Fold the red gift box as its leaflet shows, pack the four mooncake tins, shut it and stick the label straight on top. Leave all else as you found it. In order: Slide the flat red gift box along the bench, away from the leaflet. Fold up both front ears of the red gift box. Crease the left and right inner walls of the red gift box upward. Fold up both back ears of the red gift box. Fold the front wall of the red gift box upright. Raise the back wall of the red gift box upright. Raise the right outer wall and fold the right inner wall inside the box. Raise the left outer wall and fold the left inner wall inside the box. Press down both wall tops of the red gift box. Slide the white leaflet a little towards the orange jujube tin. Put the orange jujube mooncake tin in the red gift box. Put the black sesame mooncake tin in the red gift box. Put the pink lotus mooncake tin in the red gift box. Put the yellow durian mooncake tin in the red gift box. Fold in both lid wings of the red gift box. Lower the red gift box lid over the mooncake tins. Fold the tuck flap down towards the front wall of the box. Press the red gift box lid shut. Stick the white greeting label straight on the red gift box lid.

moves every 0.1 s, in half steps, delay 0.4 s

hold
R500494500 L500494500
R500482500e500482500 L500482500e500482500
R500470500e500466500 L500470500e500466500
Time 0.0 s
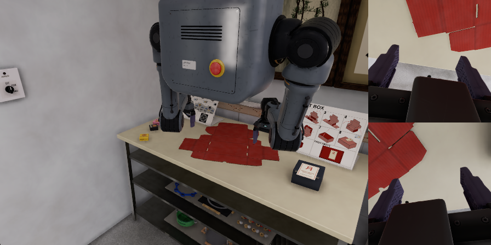C523 R600653526500600500576500435094e583596437 L499645580500600500576500435094e484602492

R500470502e500464500 L500470502e500466500
R500482500e500480500 L500484500e500480500
R500494498
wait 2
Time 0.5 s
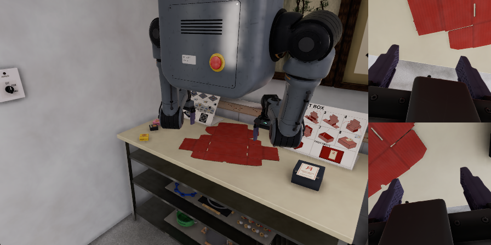C523 R600649526500600500576500435094e583593437 L499640580500600500576500435094e484598492

L500498500
hold
B502500503
B509502513
B518504527
B528506541
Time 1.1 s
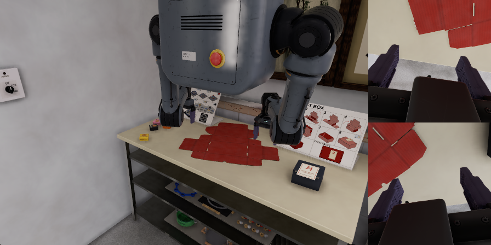C523 R600647526500600500576500435094e583590437 L499639580500600500576500435094e484596492

B536508553
B542510562
B545512568
B547513572
B548513573
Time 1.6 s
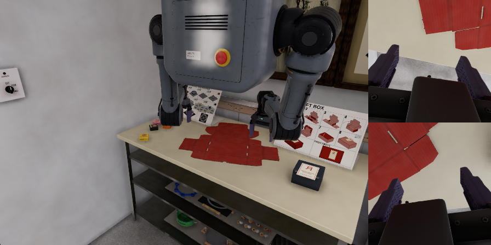C523 R596647538500600500581500441094e587590448 L492639584500600500581500441094e484596495

B547512570
B543511564
B537509556
B530507546
B522505534
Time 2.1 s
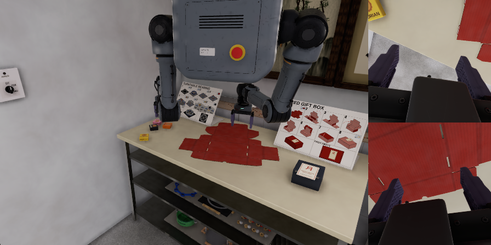C523 R578647577500600500593500464094e592590488 L465639595500600500593500464094e480596506

B514503520
hold
hold
hold
hold
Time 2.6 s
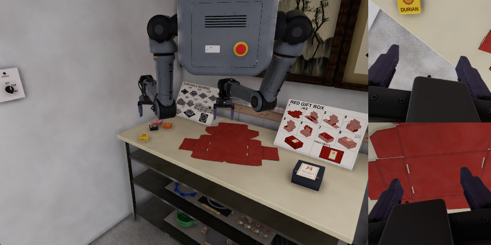C523 R557647604500600500599500483094e588590519 L443639599500600500599500484094e476596515

hold
hold
hold
hold
R510508495
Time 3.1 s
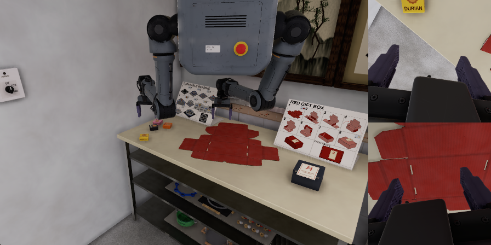C523 R556647605500600500599500485094e588590520 L442639598500600500599500485094e475596515

R529526482502504498500
R555548462504506498500
R576564441504508498500
R593572422504508496500e564520420
R603572405504506496500e578514409
R608568387504504498500e581506395
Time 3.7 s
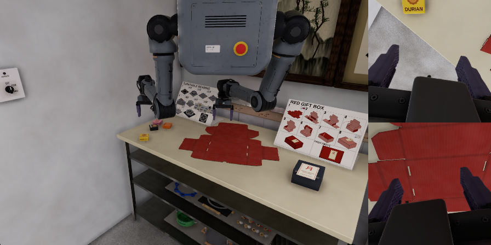C523 R559650603501600501599500483094e590591518 L442639599500600500599500485094e475596515

R603558373e582494387
R593542366e582480389
R581526367498498502500e577470399
R567516374496496504500e570464415
R551506391494494504500e557464432
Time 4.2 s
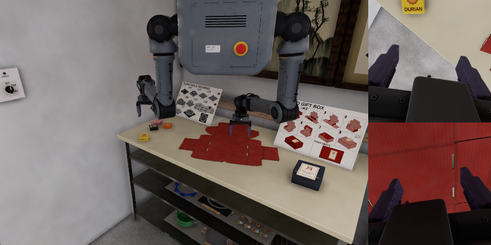C523 R584668580503600505597498477094e608596494 L442639599500600500599500485094e475596515

R536500414494494504500e541470451
R522498443494496504500e526478468
R510498471e513490487
Re502498496
R500500500
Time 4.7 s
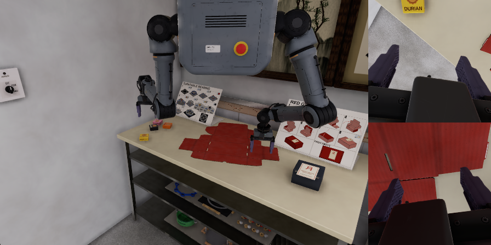C523 R605675546501600503598499480094e629587468 L442639598500600500599500485094e475596515

hold
hold
hold
R500500500 L505500508
L515500521504502502500
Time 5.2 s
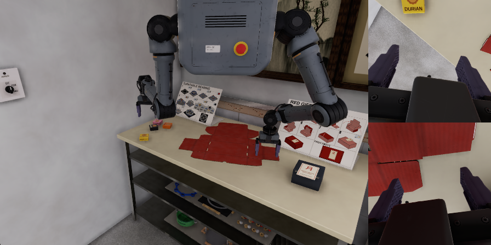C523 R608674538500600500598500482094e633584464 L442639598500600500599500485094e475596515

L530500538506502502500
L543500553508504503500
L557498570512506503500
L573496581516506503500
L590494590518506501500
L608490593520508499500
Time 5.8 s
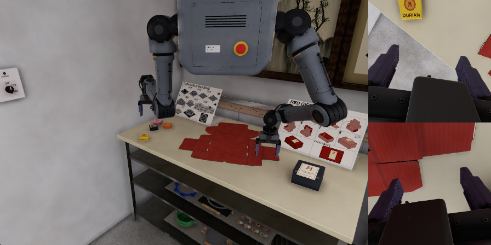C523 R608675537500600500598500482094e633584464 L445639603499600502599501484094e475596517

L626488595522510499500
L640488588524510498500e503488548
L651488578524510494500e499486550
L660492565523512490500e502484552
L669498548519514487500e504482554
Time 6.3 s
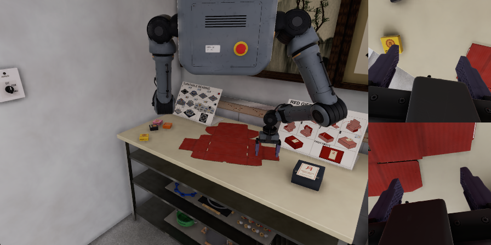C523 R608675538500600500598500482094e633584464 L467638626497599517597506478094e475594527

L665506525515516485500e502478552
L654516504509516483500e501476550
L639528483503514484500e499476550
L617542466497512486500e499474550
L589552454491510489500e497472548
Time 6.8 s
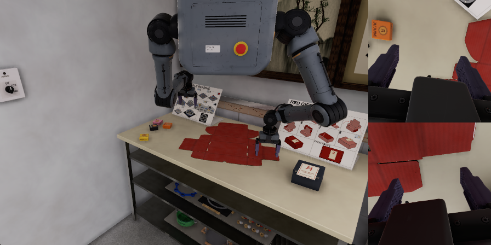C523 R608674538500600500598500482094e633584464 L509636645505593536595507470094e475590541

L560562446484508493500e495472546
L532568440480504497500e495472542
L502570440478498501500e493470540
L476568444476494504500e492470536
L453564451475492508500e492472534
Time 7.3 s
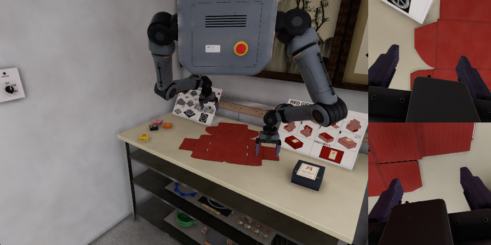C523 R608674537500600500598500482094e633584464 L543645640520591536591496459094e474583555

L441556456477488510500e494472530
L432546463479486513500e494474526
L428538473481484515500e496478524
L431528479483486513500e497482520
L439520484487486511500e495482518
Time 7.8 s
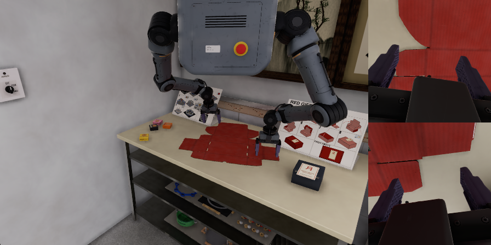C523 R608675538500600500598500482094e633584464 L542663625518597518592490463094e473575566

L449514489491488511500e499486514
L462510493493492510500e501492508
L478504497496496504500e502496506
L490502497498498502500
hold
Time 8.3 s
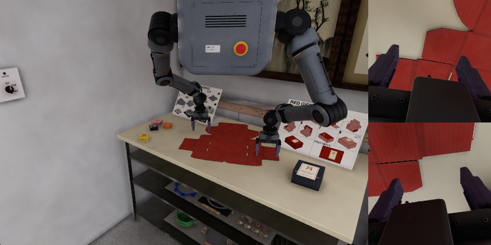C523 R608674538500600500598500482094e633584464 L524673618505600503597496478094e471569572

hold
hold
R500510500500500500460 L502508502500500500460
R500518502500500500460 L500518502500500500460
R502522502500500500460 L502522500500500500460
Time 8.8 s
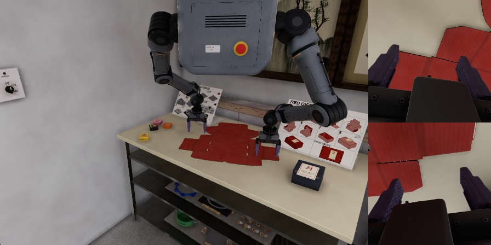C523 R608675538500600500598500482094e633584464 L518675617500600500598500482094e470568573

R500522500 L500520500
R500522500 L500520502500500500460
R502520502500500498460 L498522502500500500460
R500520502500500498460 L500522502500500500460
R500520500500500500460 L502520502500500500460
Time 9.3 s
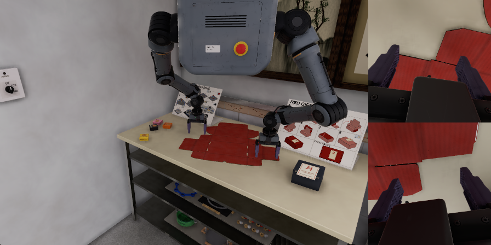C523 R608678538500600500598500482094e634584465 L518678617500600500598500482087e473569572

R500516498500500500461 L500516500500500500471
R500512500 L500512500
R500510502 L500510500
R500508502 L502506500
R500508500 L502506500
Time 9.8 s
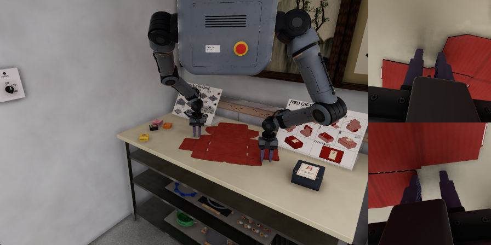C523 R608684538500600500598500482025e634585468 L518684617500600500598500482015e479570571

R500510500 L502510500
R500512500
hold
hold
R498506502 L502504498
R496500506 L504500494
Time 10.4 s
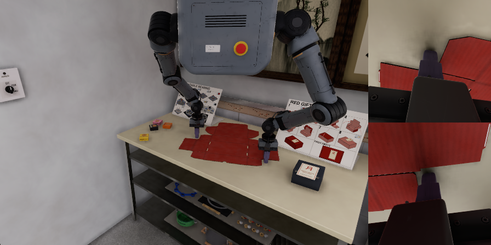C523 R608685538500600500598500482000e635585468 L518685617500600500598500482000e482570571

R493500510 L507498488
R489500513 L507498484
R488500497 L497498478
R487500479 L484500467
R483500461 L471502450
R477500454 L464502437
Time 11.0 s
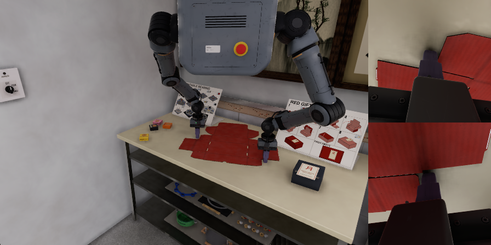C523 R608685539501600500598499482000e634585469 L519685616500600500598500482000e480571571

R471500454 L458500435e420506475
R469500458 L456500439e424502475
R466500466 L452500445e430500473
R464502471 L449502446e434496473
R467502480 L455502461
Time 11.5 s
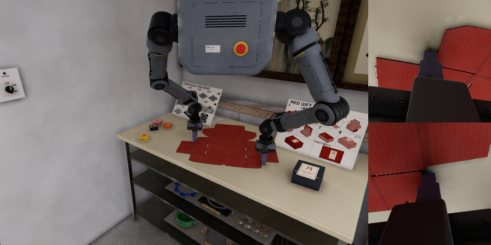C523 R603685531501600500598499482000e635584465 L513685603500600500598500482000e465574566

R475500490 L466500476
R488500493 L478500493
R501496492 L488494505
R509476493 L492468503
R507458492 L491446489
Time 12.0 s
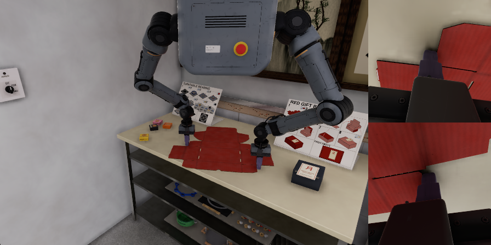C523 R594685523501600500598499482000e636582461 L500685590500600500598500482000e447573559

R503472482 L487462457
R504496476 L483490423
R505506482 L483506403
L480508404e458494463
L480506408e462492465
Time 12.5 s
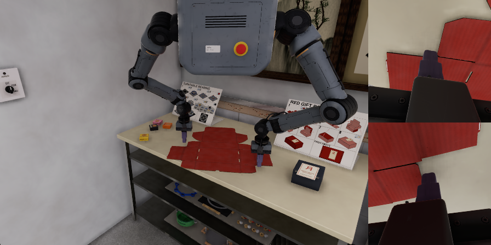C523 R594679521500600500598500482000e637580458 L497677588500600500598500482000e440570558

L480506408e465494462
R500500498 L480506404e467494462
L482506407e468492464
L482506409e470492464
L482506413e474492466
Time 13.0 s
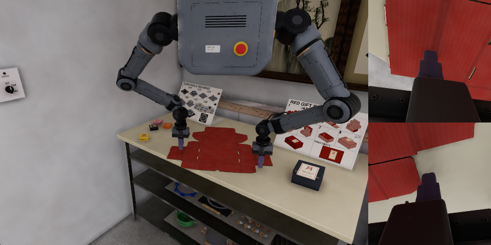C523 R594680519501600500598499482000e639578457 L491678563500600500598500482000e428569548

L488504445
hold
hold
hold
R499520508500498500500 L508520501500498500500
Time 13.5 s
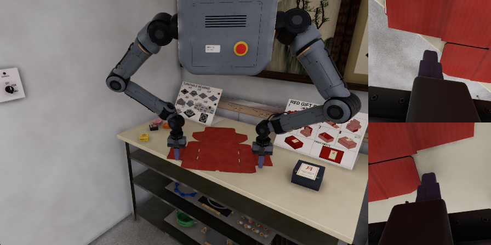C523 R594680518501600500598499482000e639578457 L487680538500600499598500482000e420567538

R501536516500496500500 L514536503
R497528516 L516528501
R491512507 L512512499
R486504501 L512504497
R484500501 L512500499
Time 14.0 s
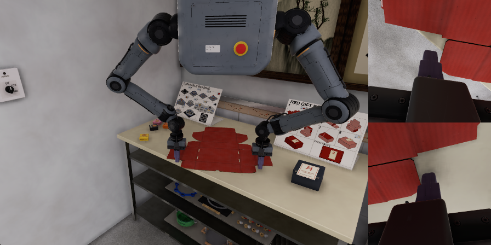C523 R594683519501600500599499483000e638578458 L488683538500600500599500483000e421568537

R486492501 L510490499
R492482501 L506480498
R488466501e505494492 L512466497
R482454503 L518454497
R476450504 L526450496
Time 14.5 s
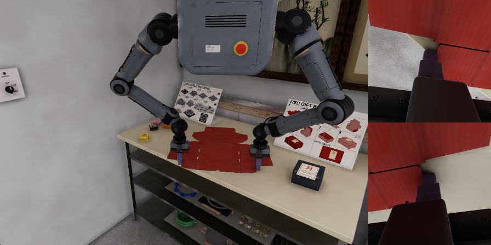C523 R592685521501600500599499484000e636581461 L491685538499600500599501483000e424572537

R474458504 L526458496e502498506
R500492500 L502492500e496494506
R528530496 L474530504e488490501
R530554494 L472554504
R516560497 L484558503
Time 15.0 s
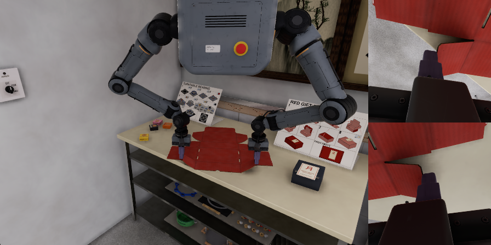C523 R589675521502600500599498484000e637580458 L494675537499600500599501483000e423570537

R498538500 L502538500
R486508503 L514510499
R486488503 L512488497
R488476503 L512474497
R478462505 L520460495
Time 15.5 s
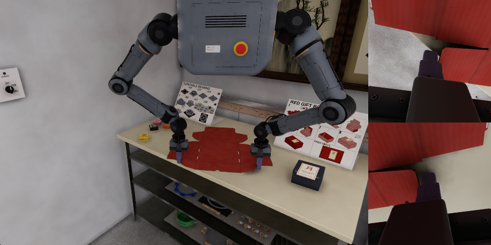C523 R593685521501600500599499484000e637580460 L490685538500600500599500483000e423571537

R468450506 L532452494
R453450507 L547450491e516510507
R441456510 L559456490
R427474513 L575474489
R423488513 L577488485
